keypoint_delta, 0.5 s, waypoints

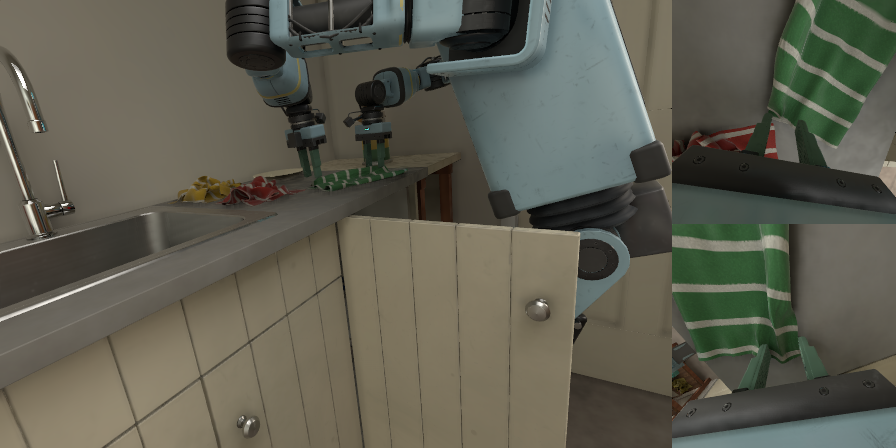R 109 123 1111, -2 100 -1, -68 -1 74, 40. L -77 110 952, 6 100 7, 69 1 -72, 33. Base. Camera 1064, -3 26 96, 99 12 0

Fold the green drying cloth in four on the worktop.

R504457502509500491492500509 L500458486513499485487500512 B500500500
